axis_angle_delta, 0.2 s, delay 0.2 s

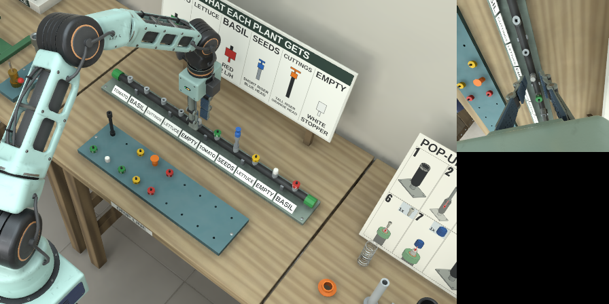R 622 39 76, 0 0 -100, 100 1 0, 34. Base. Camera -144 -575 1290, 49 33 -81, 62 -78 6

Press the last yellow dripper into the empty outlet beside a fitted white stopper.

position: -3.4 1.5 2.3
base: 0.0 0.0 0.0
